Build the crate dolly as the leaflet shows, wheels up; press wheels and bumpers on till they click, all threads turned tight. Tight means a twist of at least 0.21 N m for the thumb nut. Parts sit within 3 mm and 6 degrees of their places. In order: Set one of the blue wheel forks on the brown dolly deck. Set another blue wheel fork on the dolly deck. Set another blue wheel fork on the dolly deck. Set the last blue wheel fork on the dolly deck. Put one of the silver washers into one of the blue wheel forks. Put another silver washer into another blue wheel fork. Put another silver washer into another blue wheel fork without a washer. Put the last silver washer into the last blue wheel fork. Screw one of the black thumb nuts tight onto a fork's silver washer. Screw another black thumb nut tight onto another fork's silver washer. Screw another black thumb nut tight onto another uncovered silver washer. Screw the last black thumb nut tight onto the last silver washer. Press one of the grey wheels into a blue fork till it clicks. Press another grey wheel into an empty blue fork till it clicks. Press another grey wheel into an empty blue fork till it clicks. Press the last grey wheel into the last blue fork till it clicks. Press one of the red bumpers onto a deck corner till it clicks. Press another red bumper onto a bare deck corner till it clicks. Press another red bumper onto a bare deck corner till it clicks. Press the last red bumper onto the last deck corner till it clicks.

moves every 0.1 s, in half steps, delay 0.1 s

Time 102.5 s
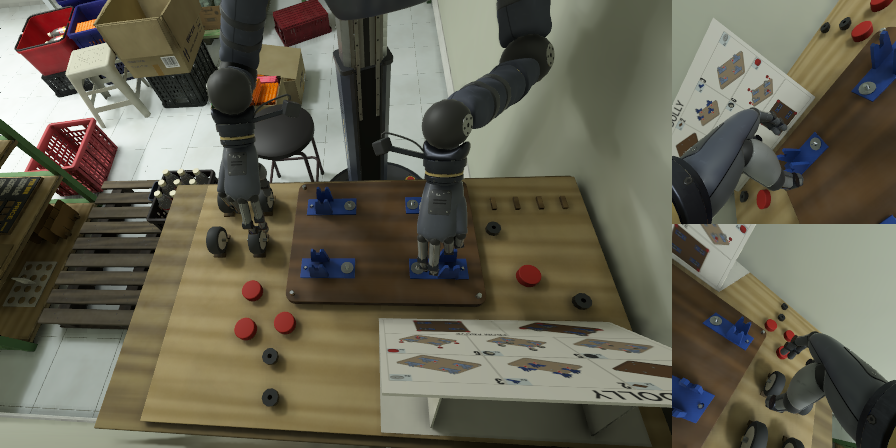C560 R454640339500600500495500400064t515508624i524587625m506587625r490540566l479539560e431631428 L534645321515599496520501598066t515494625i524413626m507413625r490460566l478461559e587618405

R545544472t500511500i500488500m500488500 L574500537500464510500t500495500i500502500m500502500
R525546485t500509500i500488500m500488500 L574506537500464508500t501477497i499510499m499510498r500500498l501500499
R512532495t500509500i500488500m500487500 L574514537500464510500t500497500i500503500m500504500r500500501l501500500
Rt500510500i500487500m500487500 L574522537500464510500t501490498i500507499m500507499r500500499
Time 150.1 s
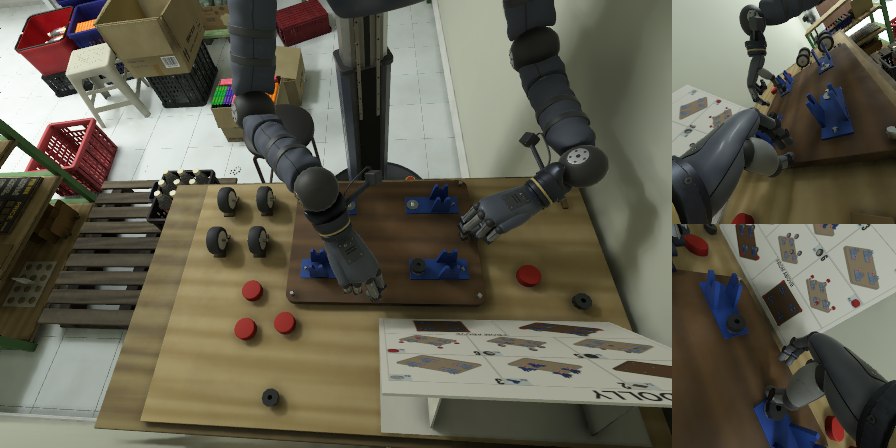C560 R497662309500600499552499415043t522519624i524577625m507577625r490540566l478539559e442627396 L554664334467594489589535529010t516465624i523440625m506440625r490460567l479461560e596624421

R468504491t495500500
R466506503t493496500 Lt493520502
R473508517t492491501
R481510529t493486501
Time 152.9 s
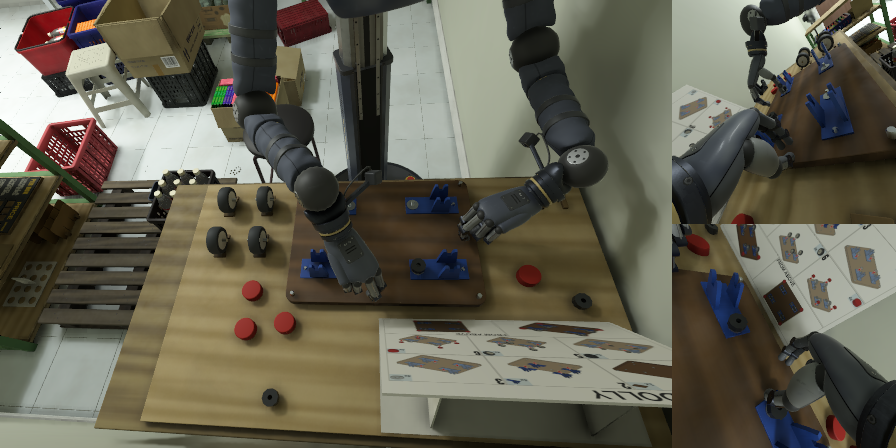C560 R497662310500600500552499415047t523515625i524577625m507577625r490540566l478539559e443628396 L554664334467594489589535529010t516465624i523440625m506440625r490460567l479461560e596624421

R463504486t491504499 Lt495520503
R460506500t489500499
R465508516t487495500
R473510527t486488501 L496528500
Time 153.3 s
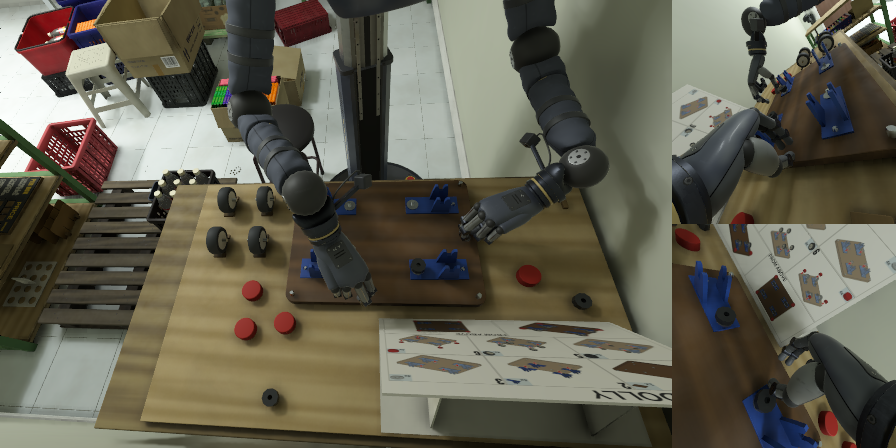C560 R491661309501600499552499414032t516530622i524577625m507577625r490540566l478539559e439627398 L555664334467594489589535529010t517464624i523440625m506440625r490460567l479461560e596624421

R493512534t492483502
R505510534t494475503 Lt493521502
R505510526t499468504
Rt504463505
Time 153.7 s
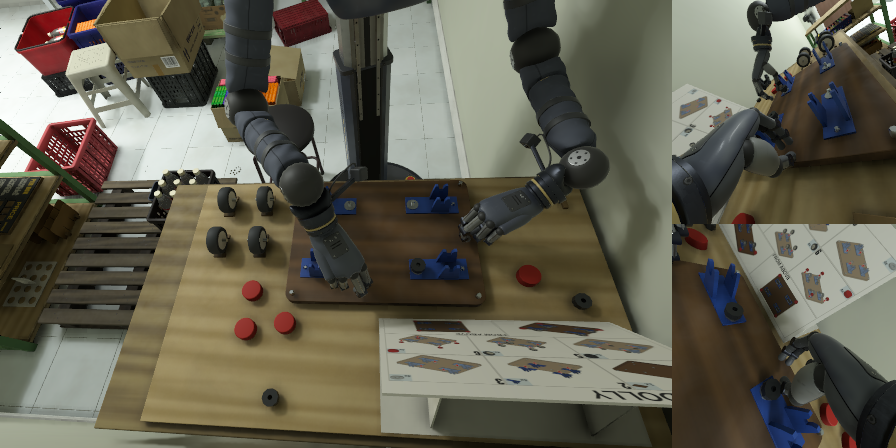C560 R492662313500600498552498415024t506539619i524577625m507577625r490540566l478539559e437628401 L554664334467594489589534529011t518466624i523440625m506440625r490460567l479461560e596624420

R499508516t506458504 Lt491521503
Rt509454504 L500528504t491520503
Rt512452502
Rt516452500 L500530504t490520502
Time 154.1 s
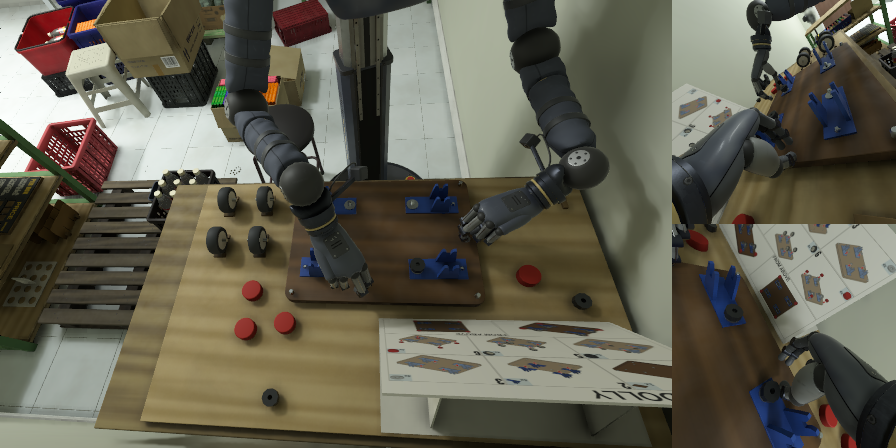C560 R492661312501600497552497415031t504531622i524577625m507577625r490540566l478539559e437628401 L554664334467594490589534529011t518465624i523440625m506440625r490460567l479461560e596624420

Rt519453499
Rt520456498
Rt522461498 Lt489522503
Rt522464498 Lt488521503
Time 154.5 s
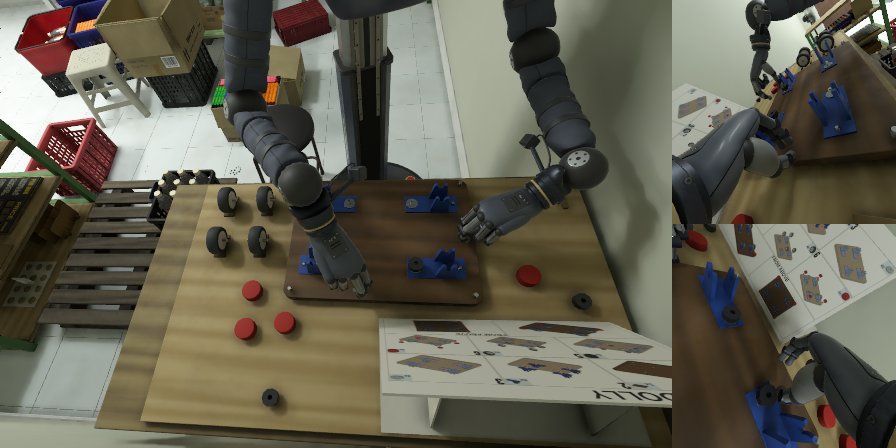C560 R491661312500600497553497415037t506525624i524577625m507577625r490540566l478539559e437628400 L554664334467594490589534529010t519464623i523440625m506440625r490460567l479461560e596624420

R502516506t522466498
R507516474t521468498
R509514468t519473498
R505512486t517483498 Lt489521502
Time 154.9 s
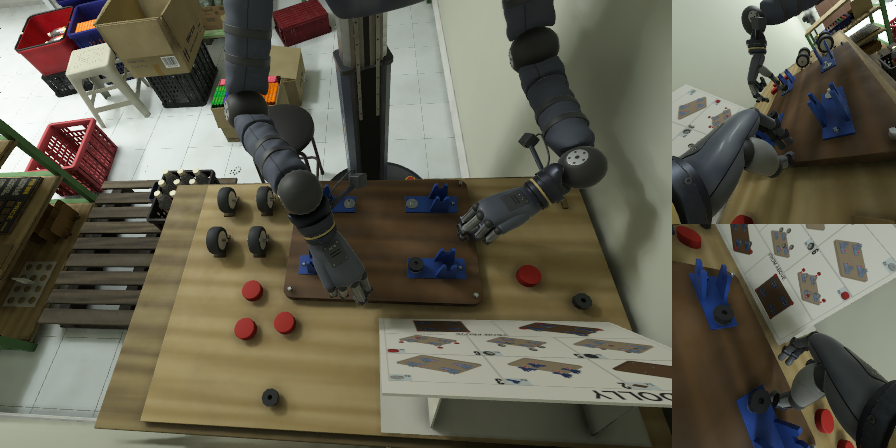C560 R491662306500600499553499415056t516506624i524577625m507577625r490540566l478539559e440626395 L554664334467594489589535529010t516465624i523440625m506440625r490460567l479461560e596624420

R504502500t512492498 Lt490521502
R504492506t510496498 Lt490522502
R506482506t509497498
R506478504t506497499
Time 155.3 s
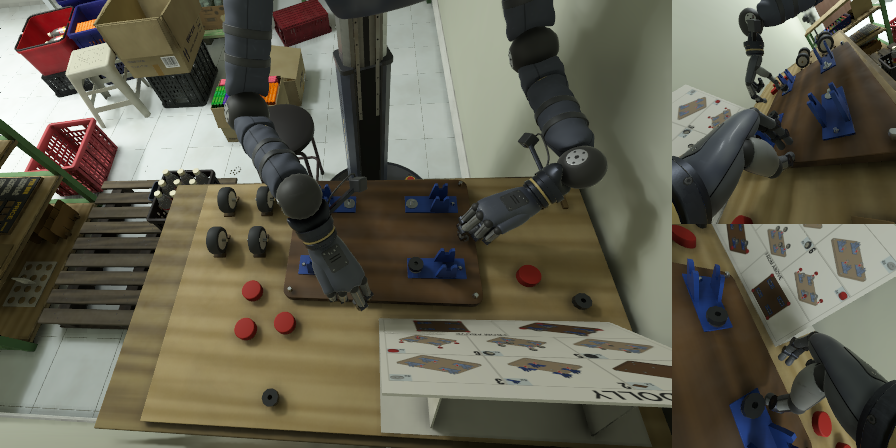C560 R491659307500600499553499415055t522507623i524577625m507577625r490540566l478539559e439626394 L554664334467594489589534529011t516465624i523440625m506440625r490460567l479461560e596624420

R503484516t500502501
R493496532t493509502
R488506547t493510502
R486508549 Lt491522503
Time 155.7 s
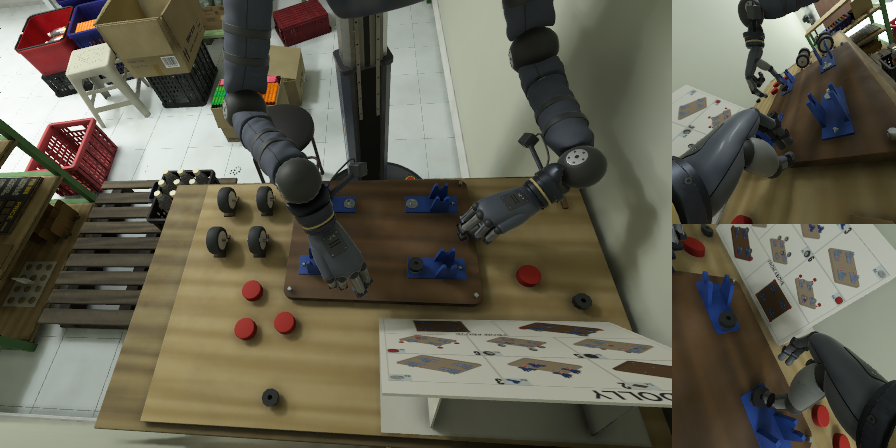C560 R490657314500600499552499415050t519512624i524577625m507577625r490540566l478539559e436627400 L554664334467594489589535529010t516465623i523440625m506440625r490460567l479461560e596624421

R491516534t496504500
R499528512t498502500
R502530498
R504524494 Lt492522502
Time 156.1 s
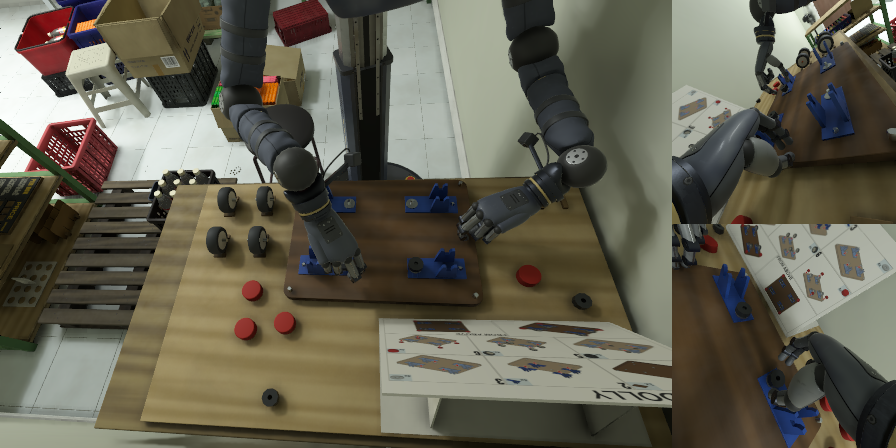C560 R489661319500600499552499415046t515516625i524577625m507577625r490540566l478539559e434628405 L554664334467594489589535529010t516464624i523440625m506440625r490460567l479461560e596624421

R502514494
hold
Lt492523502
Lt492523503
hold
Lt492523503
R502504494
R502506492
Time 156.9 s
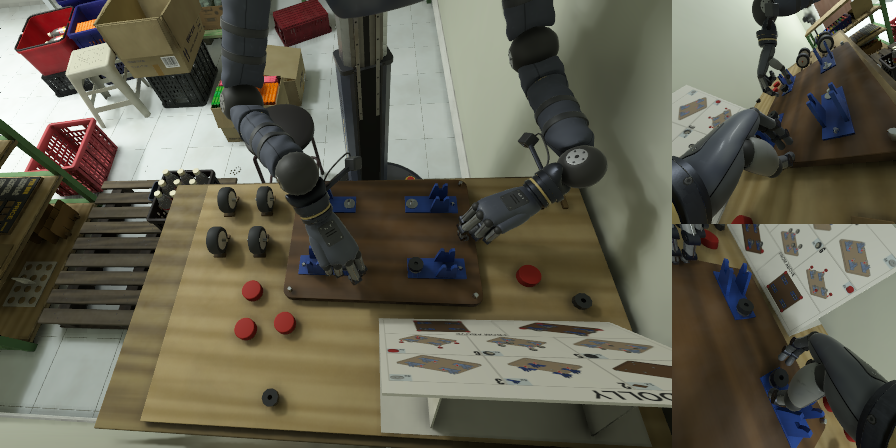C560 R489662319500600499552499415046t515516625i524577625m507577625r490540566l478539559e434628405 L554664334467594489589535529010t516465624i523440625m506440625r490460567l479461560e596624420

R504508490
Lt492524502
hold
hold
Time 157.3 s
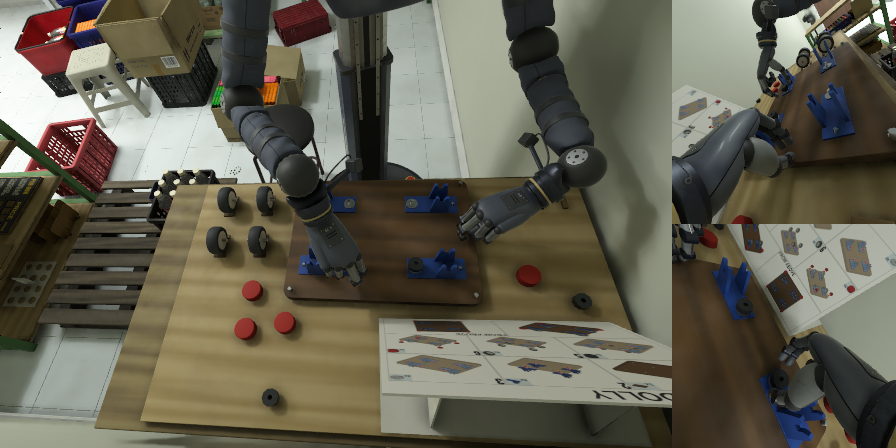C560 R489663319500600499552499415046t515516625i524577625m507577625r490540566l478539559e435628405 L554664334467594489589535529010t516465624i523440625m506440625r490460567l479461560e596624420

R502492496
R502482496
R502478494
R500480494
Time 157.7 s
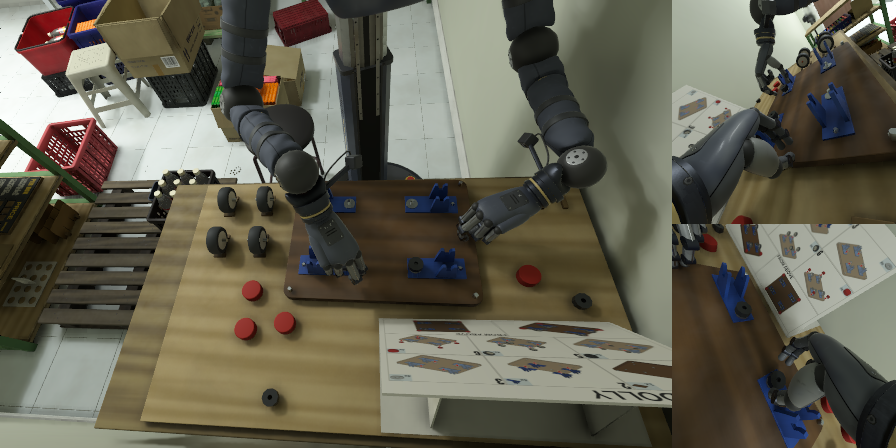C560 R489658319500600499552499415046t515516625i524577625m507577625r490540566l478539559e434628404 L554664334467594489589535529011t516465623i523440625m506440625r490460567l479461560e595624420

R496490500
R494504504
R496522502
R500532498
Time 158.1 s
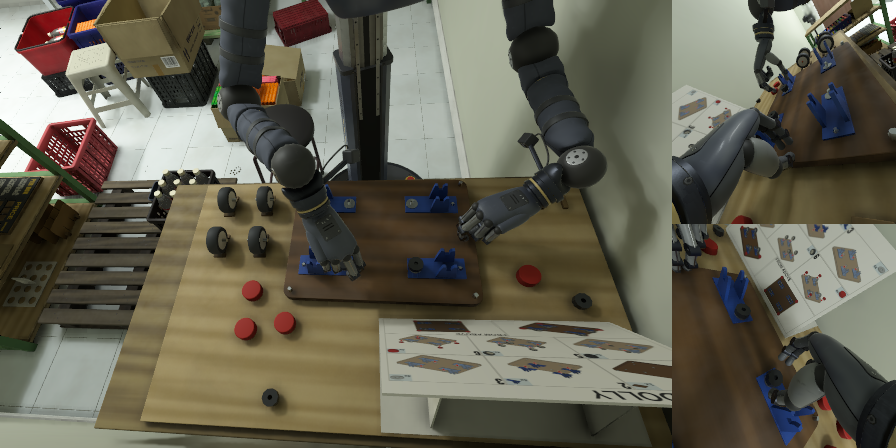C560 R488659320500600499552499415046t515516625i524577625m507577625r490540566l478539559e433628405 L554664334467594489589535529011t516465623i523440625m506440625r490460567l479461560e595624420

R502528496 Lt493523503
R502518494
R502510494
hold
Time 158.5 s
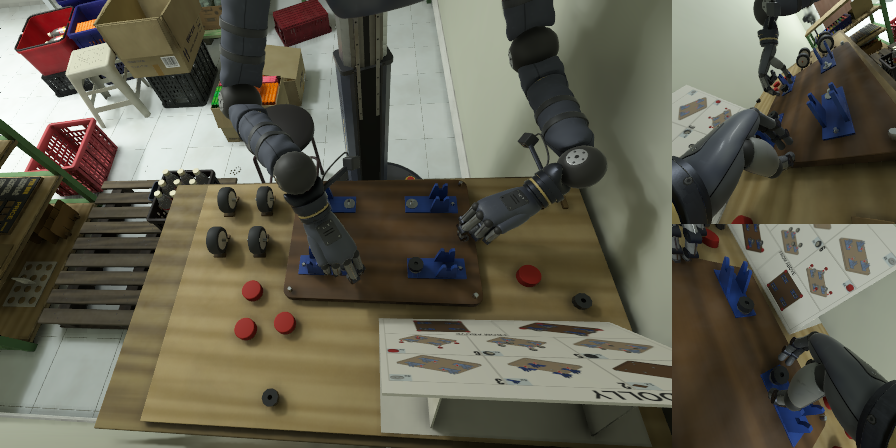C560 R488663320500600499552499415046t515516625i524577625m507577625r490540566l478539559e433628406 L554664334467594489589535529010t516465624i523440625m506440625r490460567l479461560e596624420

hold
Rt500504500i500496500m500496500
Rt500505500i500495500m500495500
Ri500495500m500495500
Rt500504500i500495500m500495500
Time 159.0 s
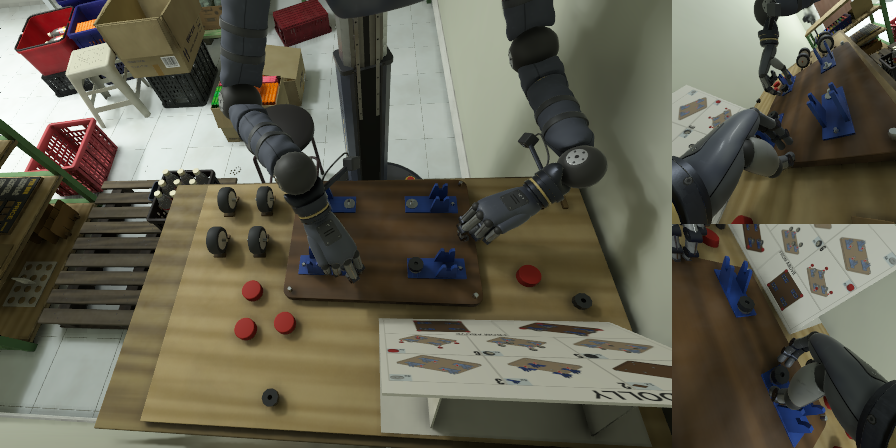C560 R488663320500600499552499415036t516521625i524572625m507572625r490540566l478539559e433628406 L554664334467594489589535529010t516465624i523440625m506440625r490460567l479461560e596624420

Rt499504500i500495500m500495500
Rt499504500i500495500m500495500
Rt500505500i500495500m500495500
Rt500505500i500495500m500495500 Lt492524502
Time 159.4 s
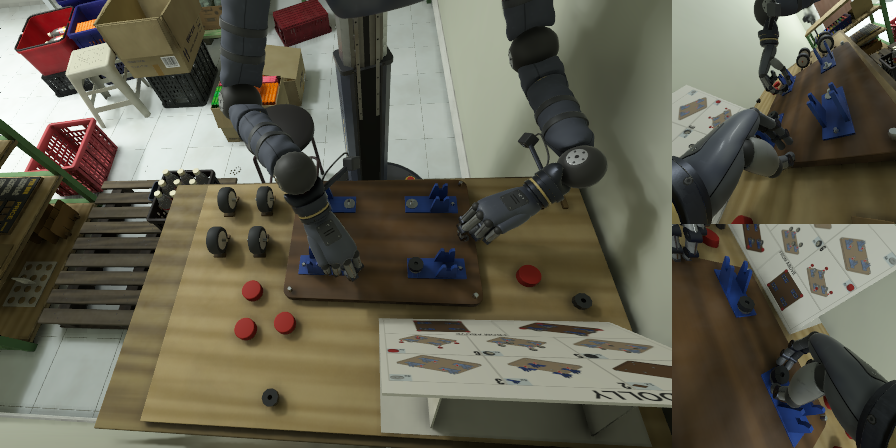C560 R488663320500600499552499415026t515525625i524566625m507566625r490540566l478539559e433628406 L554664334467594489589535529010t516465624i523440625m506440625r490460567l479461560e596624420

Rt500505500i500495500m500495500
Rt500502500i500499500m500499500
Rt501516496i499494498m499493497r500501499l500500499
Rt503530489i498487495m499486493r500500497l501500497
R502504496502508500500t505540482i497481493m499481491
R502504494500546500500t505538482i497482493r500500497l501501497 Lt492523503
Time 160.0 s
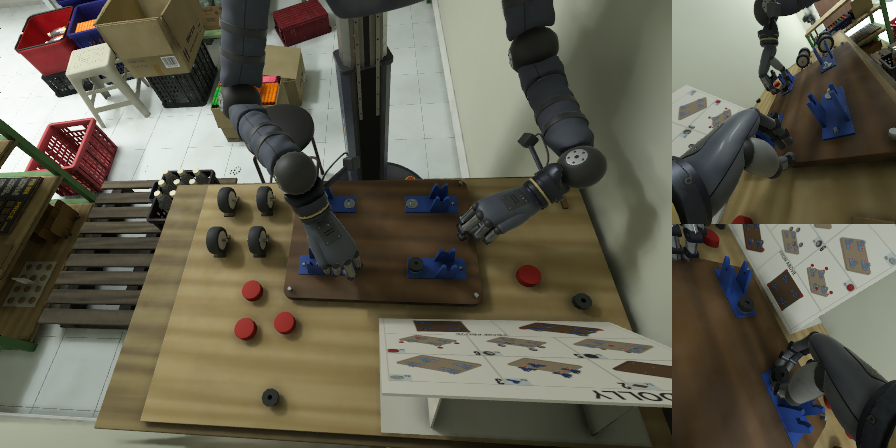C560 R488663320500600500550500413020t515529624i524563625m506564625r490540563l479539557e434628407 L554664334467594489589535529011t516465623i523440625m506440625r490460567l479461560e595624420

R502504494500588500500t505538483i496481493m499480491r500500497
R502504494502606502500r500500497l500500498e599530524
R500504494502610502500t512537483m499479490r500500497l500500498e565510485
R500504494502612502500e538494452
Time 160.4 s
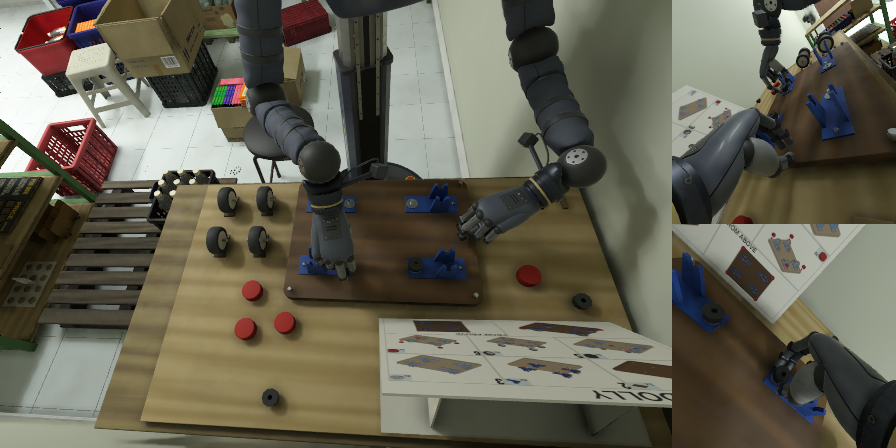C560 R489663320501600500490500400018t505530623i524561625m506565625r490540560l479540555e451634410 L554664334467594489589535529010t516464624i523440625m506440625r490460567l479461560e595625420

R498502496500604502500t519537483r500501497l500501498e531486437
R498502498500566502500t522537483l500501498e520488455
R500502498
Rt525537483m497478489r500501499l500501499 Lt491525502
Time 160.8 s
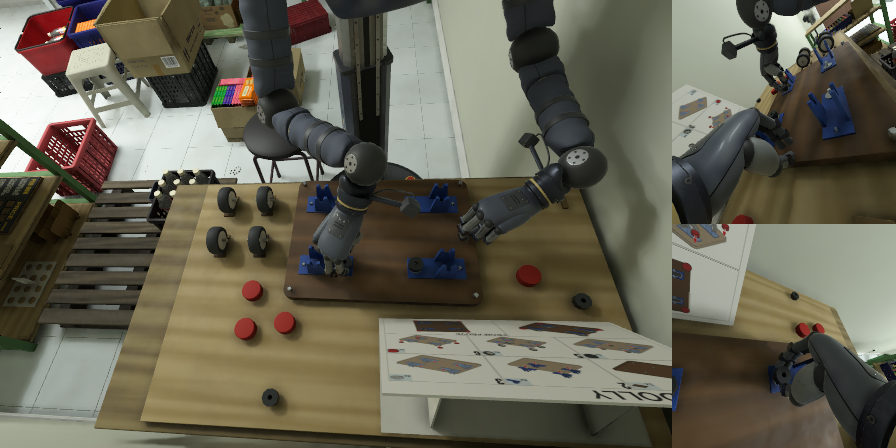C560 R489663320500600499436499423016t501531622i524559624m508565625r490541557l478541552e455632401 L554664334467594489589535529010t517464624i523440625m506440625r490460567l479461560e596624420

Rt527537483l500501499
Rt520529489i498488495m496482492
R502500498t507510498i499496498m496494498
R502498498502502500500t499500500i499500500m499501500r500499500l500499501
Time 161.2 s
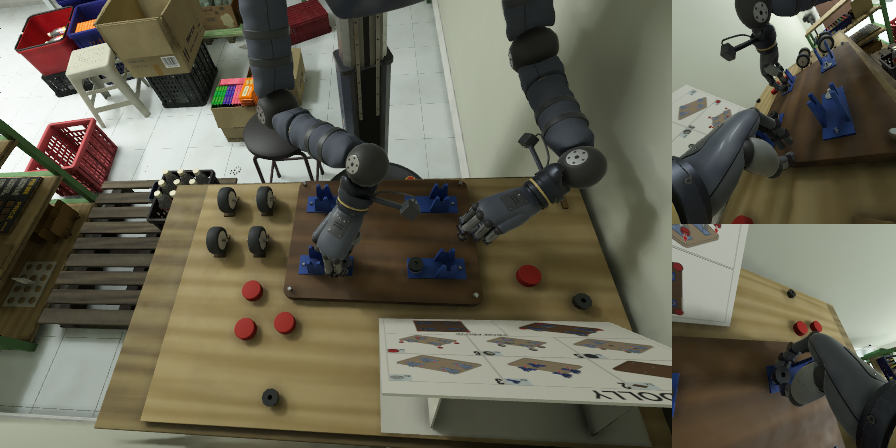C560 R488663320500600499436499423016t503531623i525560625m509564625r490542557l478542551e455632401 L554664334467594489589535529011t517465623i523440625m506440625r490460567l479461560e596624420

Rt499498500i499502500m500502500
R500498498t500497500i499503500m500503500
R500498496t500496500i499503500m500503500
R502494496t506488501i500512500m499510500r500499502l501499503
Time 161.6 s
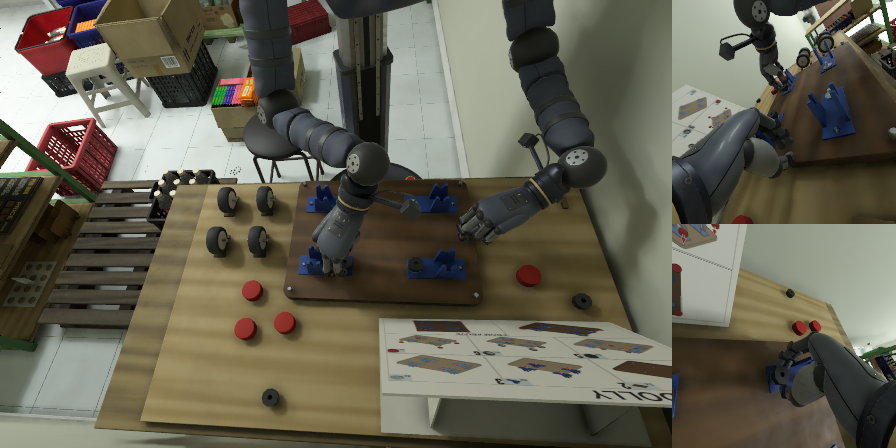C560 R488662320500600499435499424023t501528623i524565625m509568626r491541557l478541552e455632401 L554664334467594489589535529011t516465623i523440625m506440625r490460567l479461560e595624420

R504476496t510489502i499515500m498508500r500501505
R500458490t510493501i500510500r500500505 Lt491523503
R484460465500498498500t507498500i500502500l500500502
R465472435500494496500t504500500m499500499r499500502 Lt492523503
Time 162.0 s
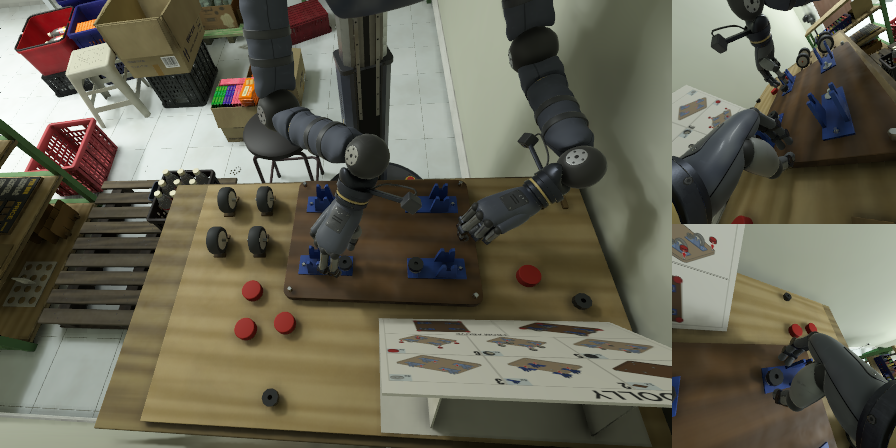C560 R487654317500600499436499424045t512517624i524578625m507576626r491540562l479540555e455630398 L554664334467594489589535529010t516465624i523440625m506440625r490460567l479461560e595624420

R454486416498492496500r499500502l500500502
R448498408498492496500r500500502
R448504406496492494500t501500500r500500502l500500502
R448506406496492494500r500500502
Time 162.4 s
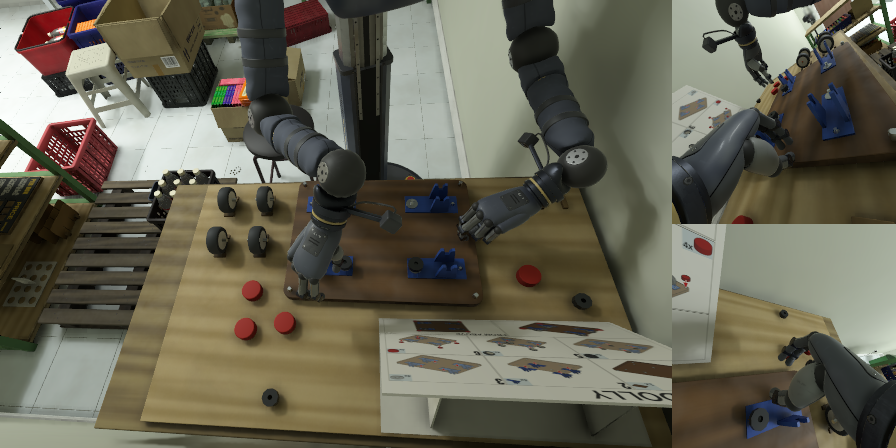C560 R477652301503600498440500420044t514517624i524576625m506576625r490540564l478540557e451625388 L554664334467594489589535529010t516465624i523440625m506440625r490460567l479461560e596624420

R448508406496492496500r500500502l500500502e476468453 Lt492524502
R448510406496492496500
R448514406496492494500
R448516408496492494500l501499501
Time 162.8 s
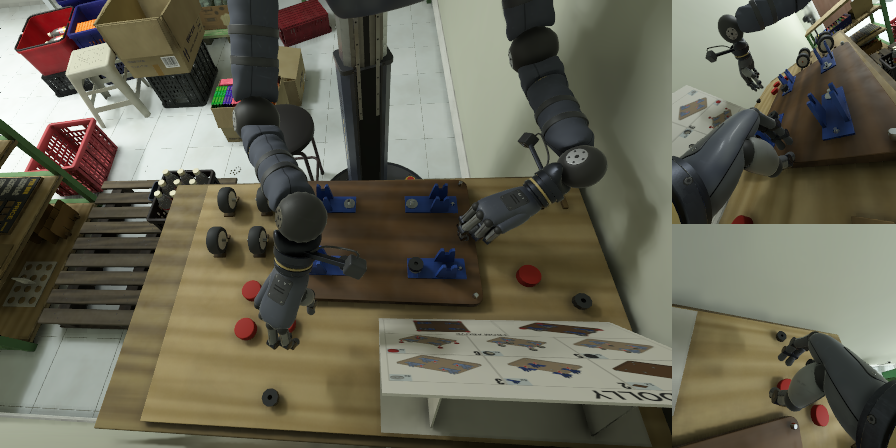C560 R464653279508600495445501416044t515517624i524576625m506576625r490540566l478540559e447618377 L554664334467594489589535529011t516465624i523440625m506440625r490460567l479461560e596625420

R450520408496492494500 Lt492524502
R452526414496492496500
R461536430496494498500
R474540447496496498500
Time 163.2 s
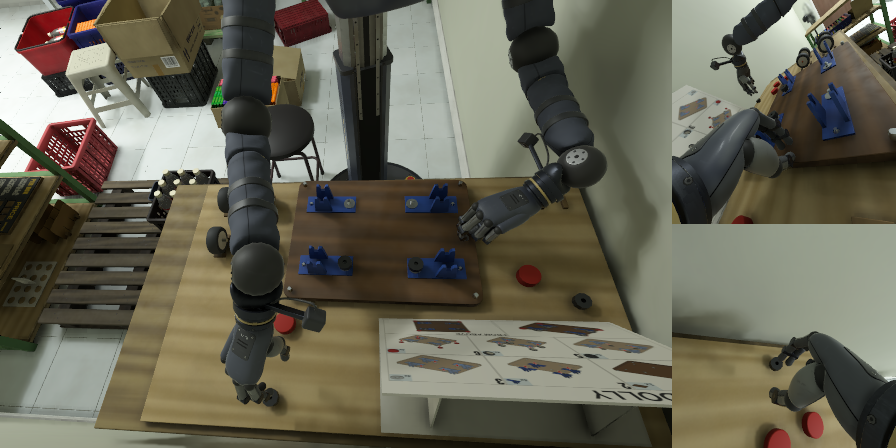C560 R454658262512599493450500413044t515517624i524576625m506576625r490540566l479539560e448607366 L554664334467594489589535529011t516465624i523440625m506440625r490460567l479461560e596625420

R489530470
Lt492524502
hold
hold
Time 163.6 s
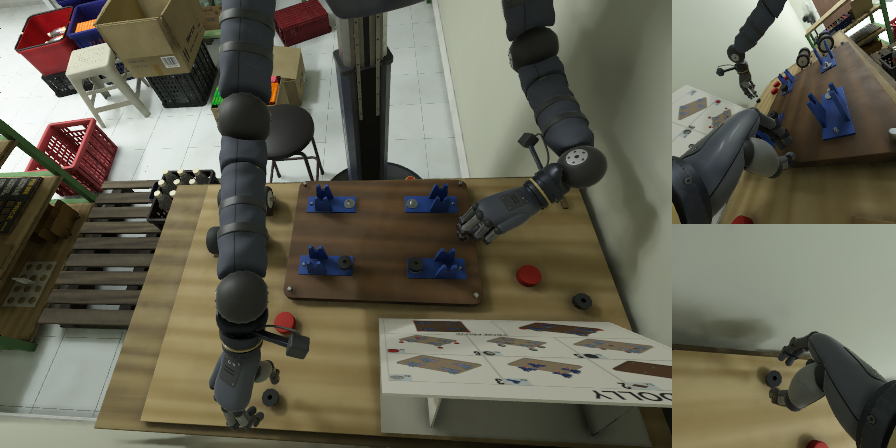C560 R452661259513599492451500413044t515517624i524576625m506576625r490540566l479539560e450604363 L554664334467594489589535529011t516465623i523440625m506440625r490460567l479461560e596625420

hold
L504528500
R502506496
R502506496 Lt492524503
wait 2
R504520496502498500500
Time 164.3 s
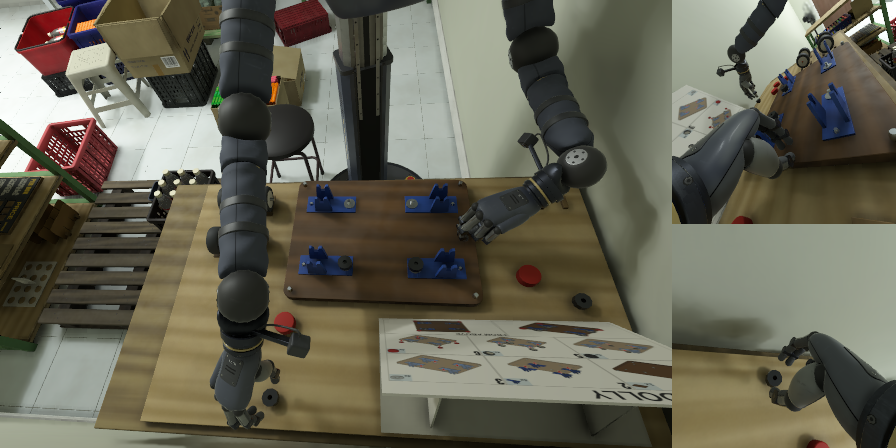C560 R452661259513599492451499413044t515517624i524576625m506576625r490540566l479539560e450604363 L554664334467594489589535529011t516466624i523440625m506440625r490460567l479461560e595625420

R504534496
R504536494502500500500
R502530494
R502522496
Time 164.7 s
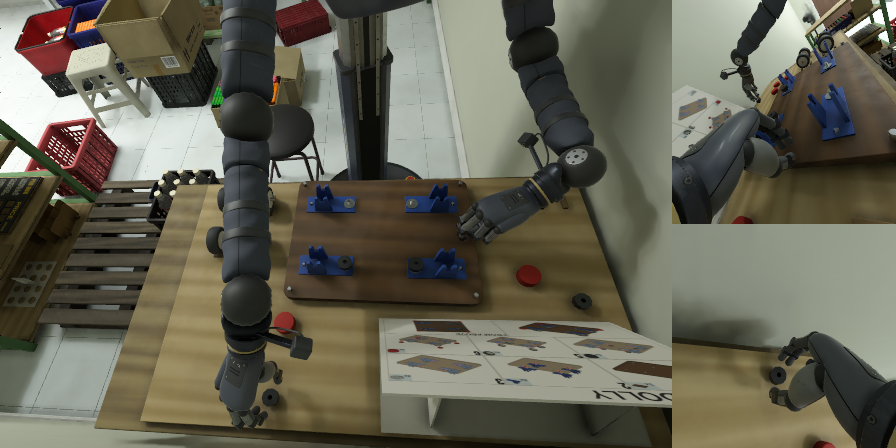C560 R453668259513599493452500413044t515517624i524576625m506576625r490540566l479539560e452603362 L554664334467594489589535529011t516466624i523440625m506440625r490460567l479461560e596625421

R500514496
R500508494
hold
hold
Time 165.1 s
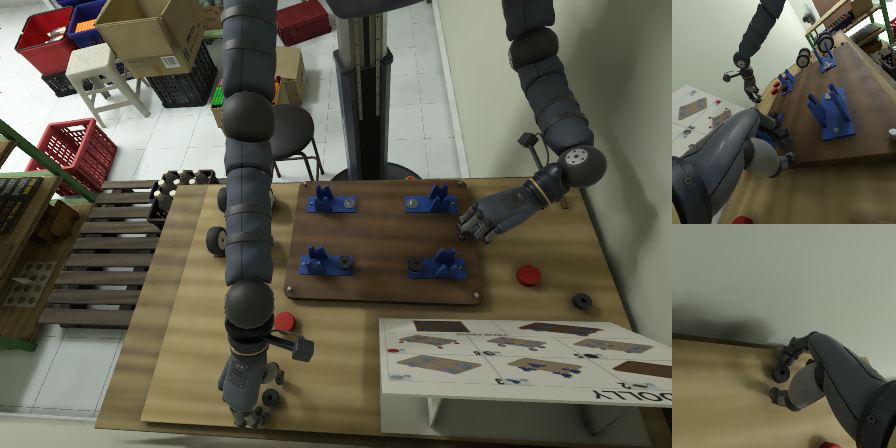C560 R452669259513599493451500413044t515517624i524576625m506576625r490540566l479539560e453602361 L554664334467594489589535529011t516465624i523440625m506440625r490460567l479461560e596625421

hold
Rt500505500i500495500m500496500
Lt493523502
Ri500495500m500496500
Rt500504500i500495500m500496500
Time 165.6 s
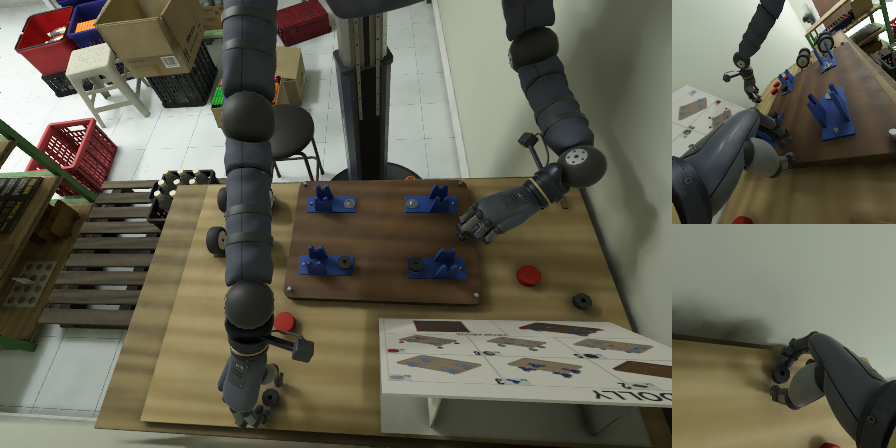C560 R452669259513599493451500413035t515522624i524572625m506572625r490540566l479539560e453602361 L554664334467594489589535529011t516465624i523440625m506440625r490460567l479461560e596625420

Ri500496500m500496500
Rt500503500i500495500m500496500
Rt500503500i500495500m500496500
Rt500504500i500495500m500496500
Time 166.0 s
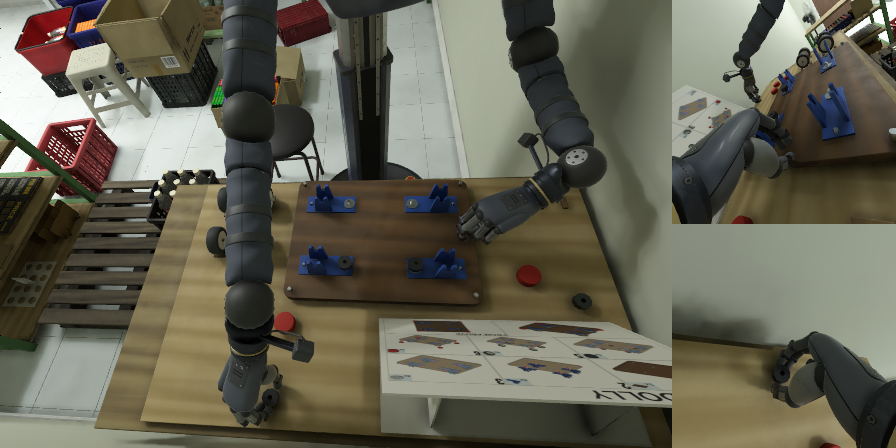C560 R452669259513599493451500413025t515525624i524565625m506567625r490540566l479539560e453602361 L554664334467594489589535529011t516465623i523440625m506440625r490460567l479461560e596625421

Rt500504500i500495500m500496500
Rt500499500i500501500m500496500 Lt493524503
Rt501505499i499498499m500499499r500500499l500500499
Rt501511497i499496498m500497498r500500497l500500498
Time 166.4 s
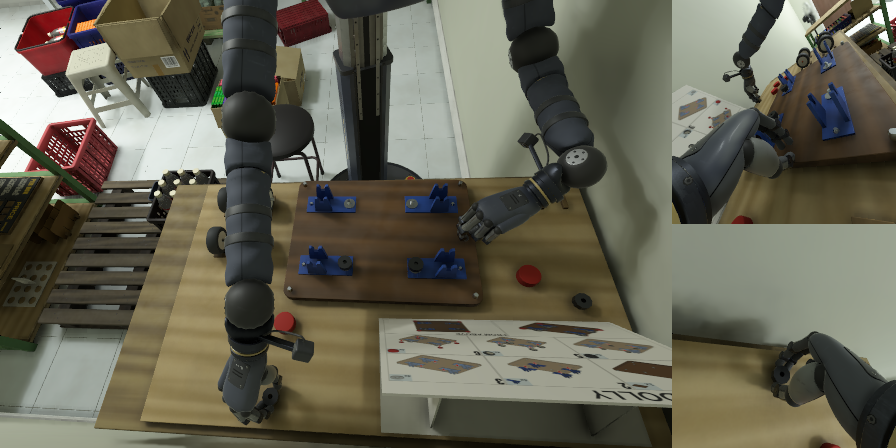C560 R452669259513599493451500413023t515526624i524564625m506565625r490540566l479539559e453602361 L554664334467594489589535529011t516465624i523440625m506440625r490460567l479461560e596625420

Rt501514496i499494498m500497498l501500497
Rt501510498i499495499r500500497
Rm500496499r500500497l501501497
Ri499494499m500495499r500500497
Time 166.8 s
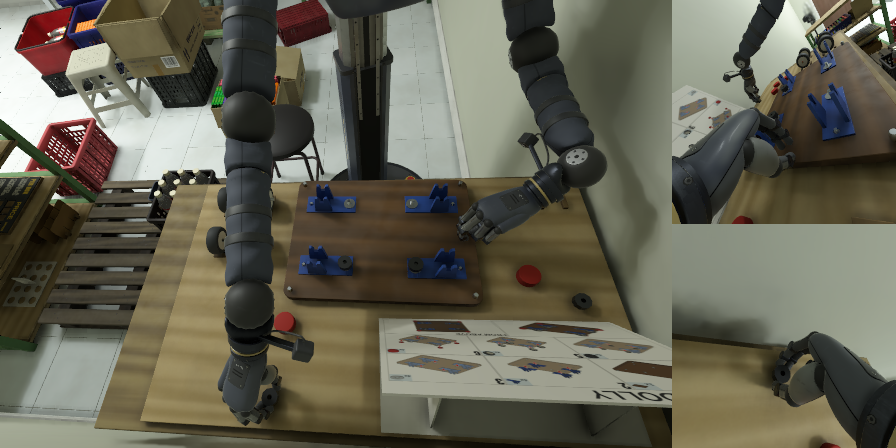C560 R452669259513599493451500413022t515528624i524564625m506565625r490540562l479539556e453602361 L554664334467594489589535529011t516465624i523440625m506440625r490460567l479461560e596625420

Rr500500497l500500498
Rr500500497l500500498
Rt501511497l500500498
R504488498m499495498r500501497l500501498
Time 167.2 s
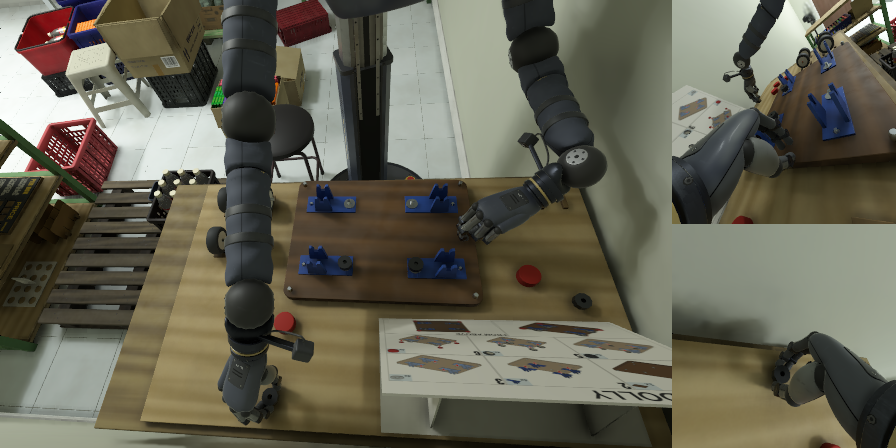C560 R453669259513599493451500413022t515527624i524563626m507565625r490540559l479540553e453602361 L554664334467594489589535529011t516465624i523440625m506440625r490460567l479461560e596625420

R504460502500498500500l500501498
R509442518500492500500i499494498
R520438541502486500500t501512497r499501499l500501499
R527444561502480500500t501513497i499493498m500494498 Lt492524502
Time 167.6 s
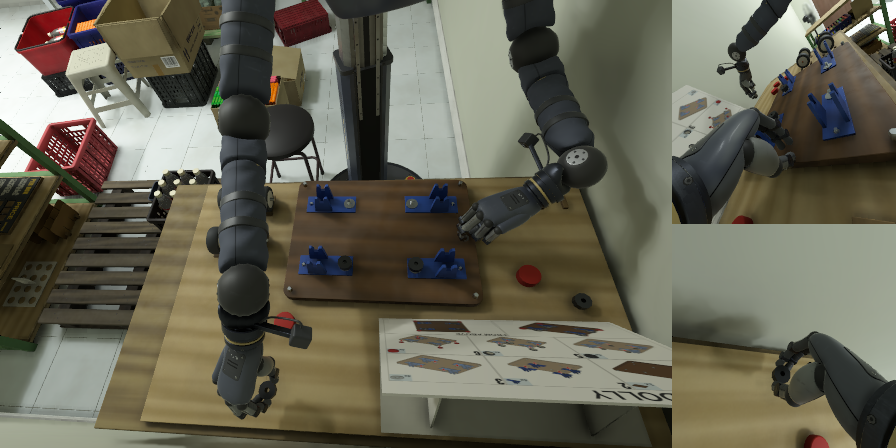C560 R455657264513599493456500410022t515527624i524563625m506565625r490541557l478541551e446610369 L554664334467594489589535529011t516465624i523440625m506440625r490460567l479461560e596625420

R533452577502476500500r500502499l500501499e447540562
R538464586502472500500
R540474592502470500500
R540480592502468498500
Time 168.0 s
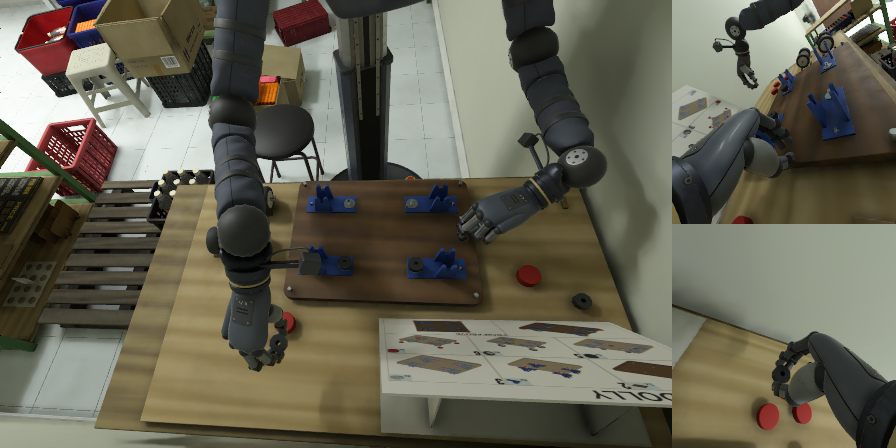C560 R462647284514599496475499403021t515528624i524563625m506565625r490543556l478542551e435618383 L554664334467594489589535529011t516465624i523440625m506440625r490460567l479461560e596624420

R542486594502468498500
R542490594504470500500
R542496594504470500500
R542500594502468500500
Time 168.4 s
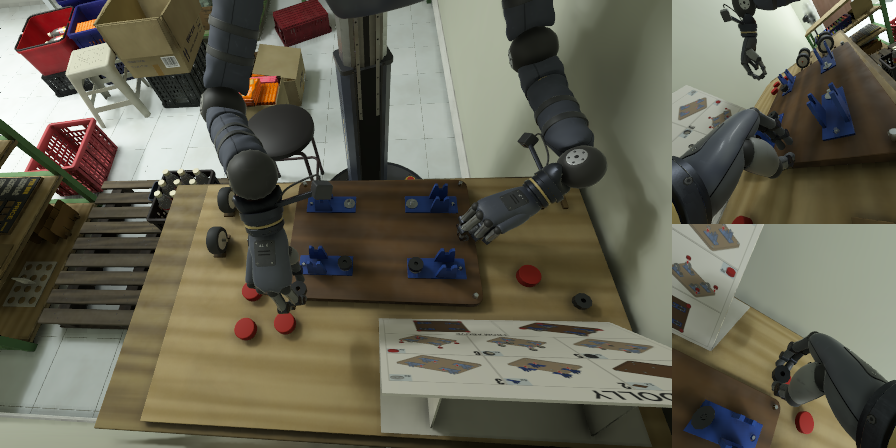C560 R471644306514599499498500400021t515528624i524563625m506565625r490543556l478542551e426621397 L554664334467594489589535529011t516465624i523440625m506440625r490460567l479461560e595624420

R542502596502468500500
R542506596502468500500
R542510594502468498500
R542514594502470498500
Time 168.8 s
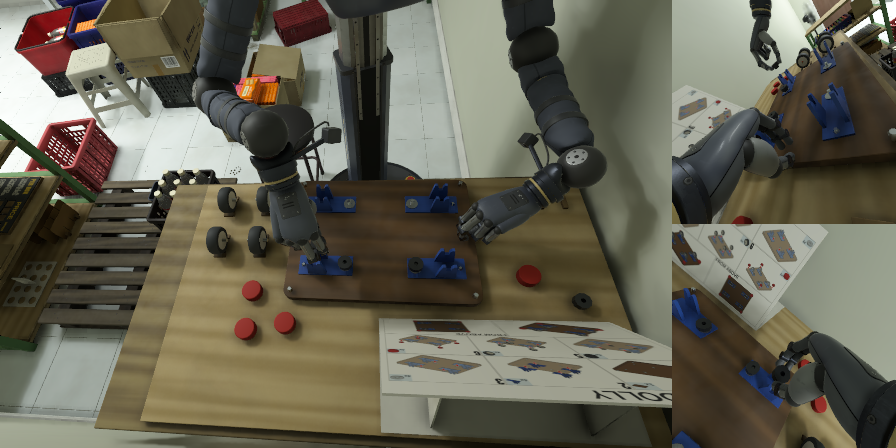C560 R480644331514599503525499403021t515528624i524563625m506565625r490543556l478542551e419622410 L554664334467594489589535529011t516465624i523440625m506440625r490460567l479461560e595624420

R542520594502470500500
R540526590502470500500
R538534586502470500500
R535544577502474500500
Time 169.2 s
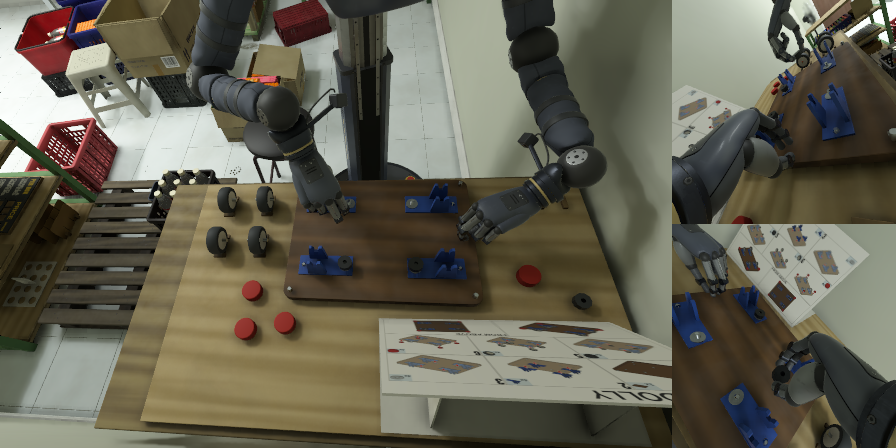C560 R488649350513599506543500410021t515528624i524563625m506565625r490543556l478542551e414621422 L554664334467594489589535529011t516465624i523440625m506440625r490460567l479461560e595624420

R526552555502482500500
R517548531502490500500
R508528510
R502510498502498500500
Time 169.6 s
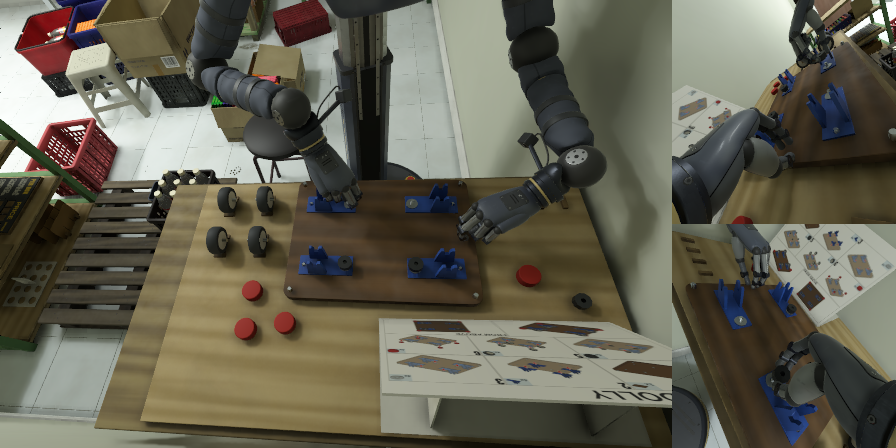C560 R491658359512599508551500414021t515528624i524563625m506565625r490543556l478542551e413621428 L554664334467594489589535529011t516465624i523440625m506440625r490460567l479461560e595625420

hold
Lt493524502
hold
hold
R502498494
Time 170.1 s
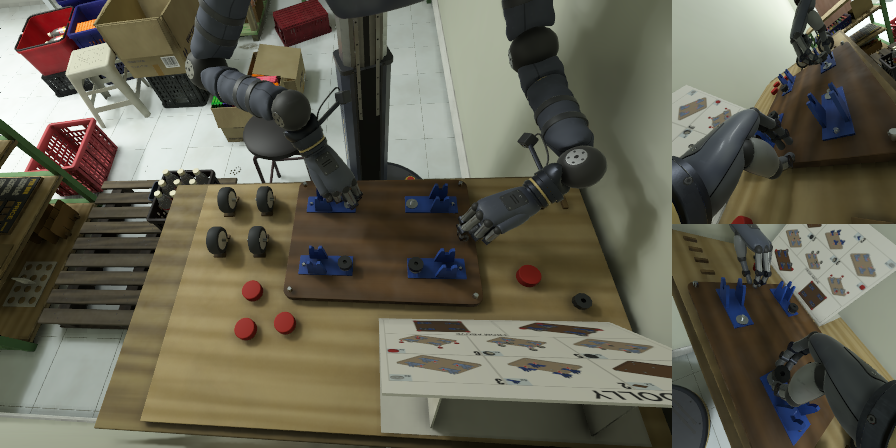C560 R491658359512599508552500415021t515528624i524563625m506565625r490543556l478542551e413620428 L554664334467594489589535529011t516466623i523440625m506440625r490460567l479461560e595625421

Rt500513497r499500500
hold
hold
Lt493523503
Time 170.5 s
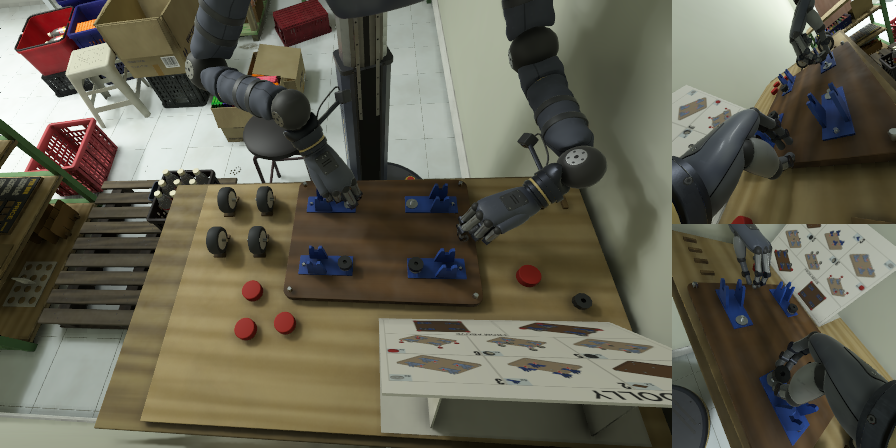C560 R491658359512599508552500415021t514528624i524563625m506565625r490543556l478542551e413620428 L554664334467594489589535529011t516466623i523440625m506440625r490460567l479461560e595625421

R502504496
R502508496
R502512496 Lt493522503
R502512496
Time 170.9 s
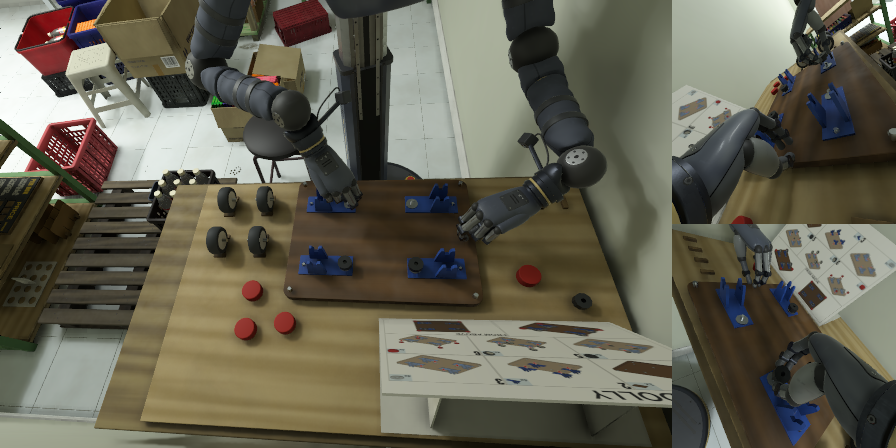C560 R491659359512599508552500415021t514528624i524563625m506565625r490543556l478542551e413620428 L554664334467594489589535529011t516465624i523440625m506440625r490460567l479461560e595625420

R502512496
R502514496
R502514494
R502512494
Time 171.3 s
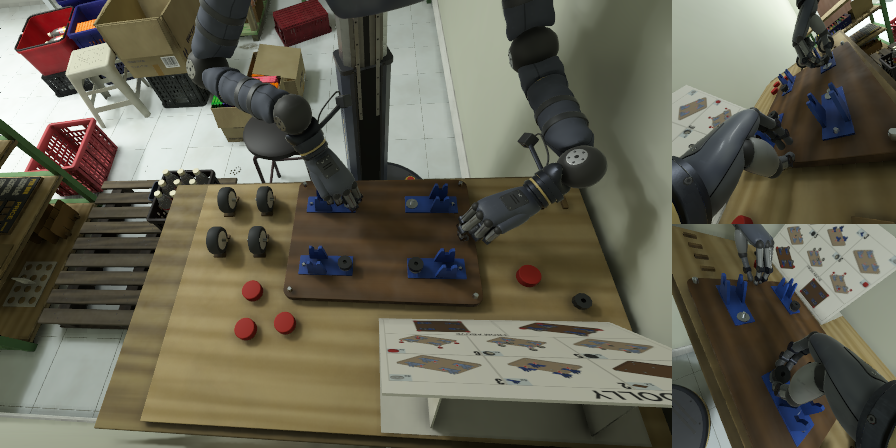C560 R491661359512599508552501415021t514527624i524563625m506565625r490543556l478542551e414621429 L554664334467594489589535529010t516465624i523440625m506440625r490460567l479461560e596625421

hold
hold
R502504494500500502500t502511497i499495498m500495498
R504504492498500504500t501505499i500498499m500498499
